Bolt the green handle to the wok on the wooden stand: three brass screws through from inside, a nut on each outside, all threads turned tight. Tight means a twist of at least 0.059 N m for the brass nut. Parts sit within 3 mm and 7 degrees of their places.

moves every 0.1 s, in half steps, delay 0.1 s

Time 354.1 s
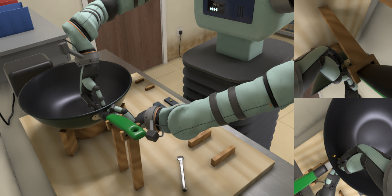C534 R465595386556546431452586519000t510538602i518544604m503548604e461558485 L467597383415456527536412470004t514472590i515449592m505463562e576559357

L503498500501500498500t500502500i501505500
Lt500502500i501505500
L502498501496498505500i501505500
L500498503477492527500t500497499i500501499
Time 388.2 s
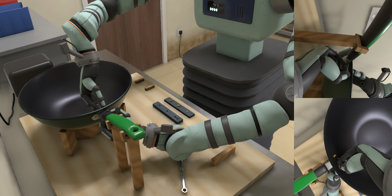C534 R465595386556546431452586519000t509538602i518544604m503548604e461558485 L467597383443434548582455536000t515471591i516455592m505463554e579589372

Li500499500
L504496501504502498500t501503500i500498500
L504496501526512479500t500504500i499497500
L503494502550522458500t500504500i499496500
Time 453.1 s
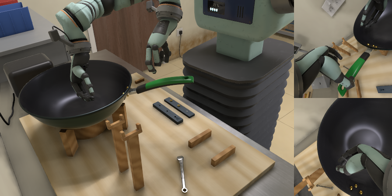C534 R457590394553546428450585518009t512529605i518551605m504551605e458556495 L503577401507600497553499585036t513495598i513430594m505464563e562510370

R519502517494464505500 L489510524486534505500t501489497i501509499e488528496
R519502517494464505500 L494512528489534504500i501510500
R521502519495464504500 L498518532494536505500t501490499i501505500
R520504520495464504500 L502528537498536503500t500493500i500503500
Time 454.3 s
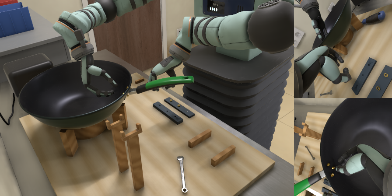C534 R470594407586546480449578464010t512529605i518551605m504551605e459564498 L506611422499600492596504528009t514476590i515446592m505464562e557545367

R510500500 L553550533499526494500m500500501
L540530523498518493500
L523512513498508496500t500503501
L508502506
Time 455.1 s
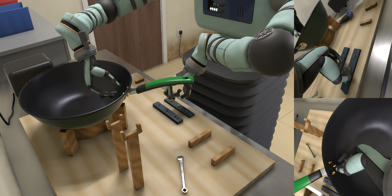C534 R471595407587546481450578463010t512529605i518551605m504551605e459564498 L518624430501599490600500509009t514476590i515445591m505464562e559556368

R516504495500504500500 L500520493
R516504495 L502522494
R514502495499502502500 L502520497e500510503
R512502497 L501514498497500500500
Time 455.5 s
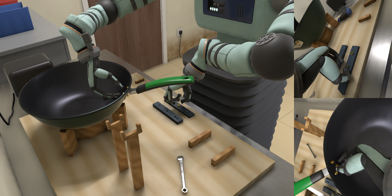C534 R474596406586546479449578464010t512529605i518551605m504551605e460566498 L518629428501599490600500508009t514476590i515445591m505464562e560558367

R508500499 L501508498
R506498499 L503504500500500500500
R506498499
R506498499
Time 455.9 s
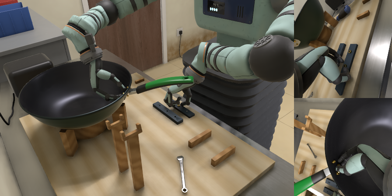C534 R475597405586546479449578464010t512529605i518551605m504551605e460566498 L518630428501599489600500508009t514476590i515445591m505464562e560559368

R504498501
hold
hold
hold
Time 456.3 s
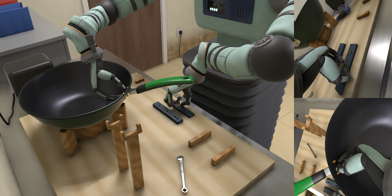C534 R476597405586546479449578464010t512529605i518551605m504551605e460566498 L518630428501599489600500508009t514476590i515445591m505464562e560559368

hold
R503498500 Li499501501
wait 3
Rt500505500i500496500m500496500
Rt500506500i500495500m500495500
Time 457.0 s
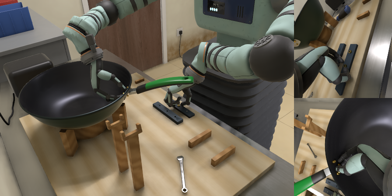C534 R476597405586546479449578464010t512528605i518551605m504551605e460566497 L518630428501599489600500508009t514476590i515446592m505464562e560559368

Ri500495500m500495500
Rt500506500i500499500m500495500
Rt500502500i500498500
Rt501505498i499495498m500499499
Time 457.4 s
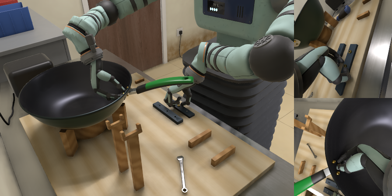C534 R475597405586546479449578464001t512533605i518549606m504545606e460566498 L518630428501599489600500508009t514476590i515446592m505464562e560559368

Rt501506497i499494498 Li499500501
R506498499t501508497i499492498m500498499
Ri500495499
hold
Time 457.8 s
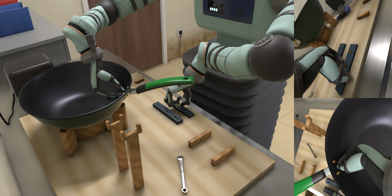C534 R476597405586546479449578464000t513536604i517544605m504544605e460566498 L518630428501599489600500508009t514476590i515446592m505464562e560559368

hold
L503500500
Li499499501
hold
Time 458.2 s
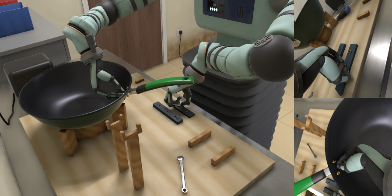C534 R475597405586546479449578464000t513537604i518544605m504543605e460566498 L518630428501599489600500508009t514476590i515446592m505464562e560559368

hold
R506498499
hold
hold
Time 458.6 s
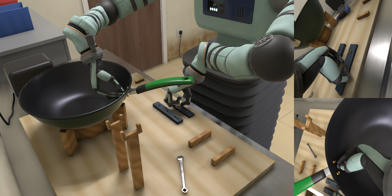C534 R475597405586546479449578464000t513537604i518544605m504543605e460566498 L518630428501599489600500508009t514476590i515446592m505464562e560559368

hold
hold
hold
Li499498500
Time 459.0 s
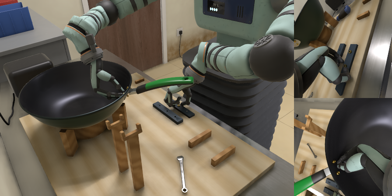C534 R475597405586546479449578464000t513537604i518544605m504543605e460566498 L518630428501599489600500508009t514476590i515446592m505464562e560559368

hold
hold
hold
hold
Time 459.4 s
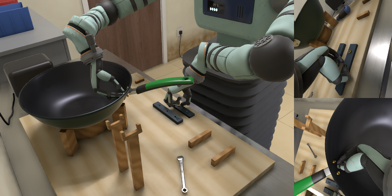C534 R475597405586546479449578464000t513537604i518544605m504543605e460566498 L518630428501599489600500508009t514476590i515445591m505464562e560559368

hold
Li499499501
hold
Li499499502
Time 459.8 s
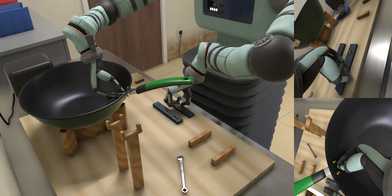C534 R475597405586546479449578464000t513537604i518544605m504543605e460566498 L518630428501599489600500508009t514476590i515445591m505464562e560559368

hold
hold
hold
hold
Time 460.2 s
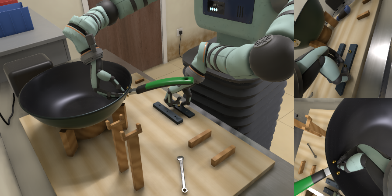C534 R475597405586546479449578464000t513537604i518544605m504543605e460566498 L518630428501599489600500508009t514476590i515446592m505464562e560559368

hold
hold
hold
hold
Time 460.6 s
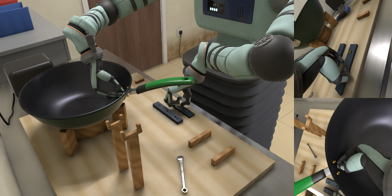C534 R475597405586546479449578464000t513537604i518544605m504543605e460566498 L518630428501599489600500508009t514476590i515446592m505464562e560559368

Li499498501
hold
hold
hold
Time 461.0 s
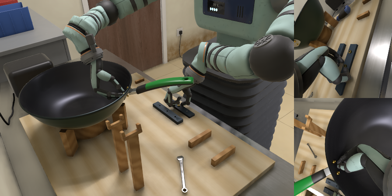C534 R475597405586546479449578464000t513537604i518544605m504543605e460566498 L518630428501599489600500508009t514476590i515446592m505464562e560559368

hold
hold
hold
hold
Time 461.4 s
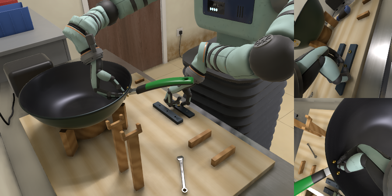C534 R475597405586546479449578464000t513537604i518544605m504543605e460566498 L518630428501599489600500508009t514476590i515446592m505464562e560559368

hold
hold
hold
hold
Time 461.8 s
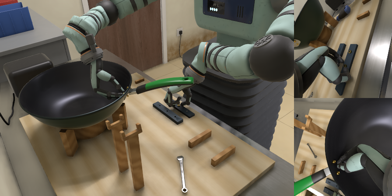C534 R475597405586546479449578464000t513537604i518544605m504543605e460566498 L518630428501599489600500508009t514476590i515446592m505464562e560559368

hold
hold
hold
hold
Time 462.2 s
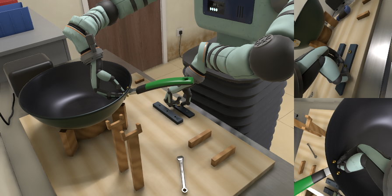C534 R475597405586546479449578464000t513537604i518544605m504543605e460566498 L518630428501599489600500508009t514476590i515446592m505464562e560559368

hold
hold
hold
Li499498501
hold
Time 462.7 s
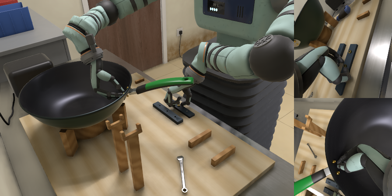C534 R475597405586546479449578464000t513537604i518544605m504543605e460566498 L518630428501599489600500508009t514476590i515446592m505464562e560559368

hold
hold
hold
hold
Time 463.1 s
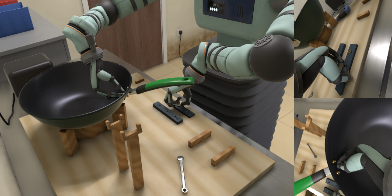C534 R475597405586546479449578464000t513537604i518544605m504543605e460566498 L518630428501599489600500508009t514476590i515446591m505464562e560559368

hold
hold
hold
hold
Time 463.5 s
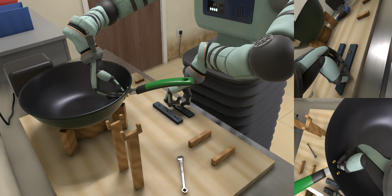C534 R475597405586546479449578464000t513537604i518544605m504543605e460566498 L518630428501599489600500508009t514476590i515446591m505464562e560559368

hold
L502498501t500498500i500501501
Lt500495500i500504500
Li500505500
Li500505500
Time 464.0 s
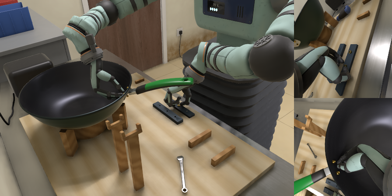C534 R475597405586546479449578464000t513537604i518544605m504543605e460566498 L518630428501599489600500508005t514473590i515447592m505464562e560559368

Li500505500
Lt500504500i500505500
L503498500t500504500i500505500
Li500505500
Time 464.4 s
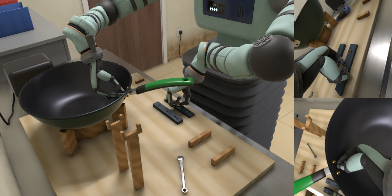C534 R475597405586546479449578464000t513537604i518544605m504543605e460566498 L518630428501599489600500508003t514474591i515453592m505464562e560559368

Lt501500500i500501500
Lt501496499i501502499m500500499
Lt501495498i501503498m500500497
Lt500495498
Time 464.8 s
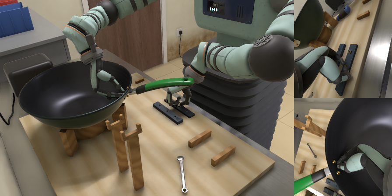C534 R475597405586546479449578464000t513537604i518544605m504543605e460566498 L518630428501599489600500508000t515473590i516456591m505464561e560559368

Lt500496499i500503498m500500497
L503496500i500504498m500500497
hold
Lm500500497
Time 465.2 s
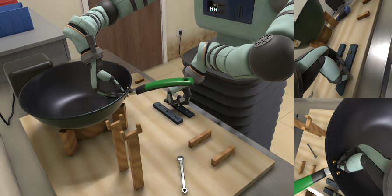C534 R475597405586546479449578464000t513537604i518544605m504543605e460566498 L518630428501599489600500508000t515472590i516456591m506464557e560559368

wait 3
Lm500499499
hold
L503500500
hold
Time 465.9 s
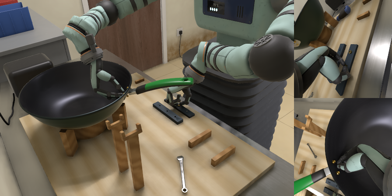C534 R475597405586546479449578464000t513537604i518544605m504543605e460566498 L518630428501599489600500508000t515472590i516456591m506463555e560559368

hold
L503496500
L503492500
L503482500
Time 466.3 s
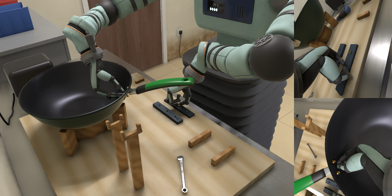C534 R475597405586546479449578464000t513537604i518544605m504543605e460566498 L518630428501599489600500508000t515472590i516456591m506463554e560559367

L500472500500500503500
L486468499503502510500
L467466497505506516500
L451468495505510524500
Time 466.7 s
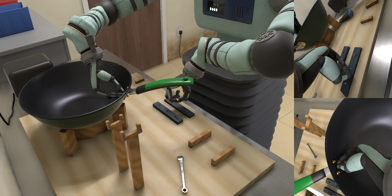C534 R475597405586546479449578464000t513537604i518544605m504543605e460566498 L516625428498600490600503507000t515472590i516456591m506463554e560556366

L444472495503514530500e507488490
L446472491501518531500
L454470488497518530500
L467470487493520530500
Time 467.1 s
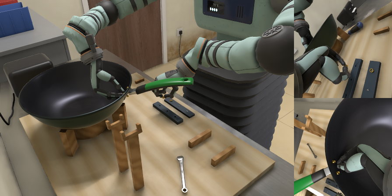C534 R475597405586546479449578464000t513537604i518544605m504543605e460566498 L503619427477597494597522497000t515472590i516456591m506463554e562554364

L475472486491520528500
L484472488487520527500
L489472489485520526500e514488488
L494472491483520525500e513486490
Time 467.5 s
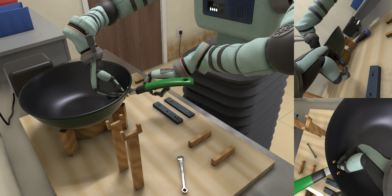C534 R475597405586546479449578464000t513537604i518544605m504543605e460566498 L496612424456590491589541480000t515472590i516456591m506463554e566552361

L500474490482518527500e516492489
L502472491482518527500
L503472492481516525500
L505472494479514527500
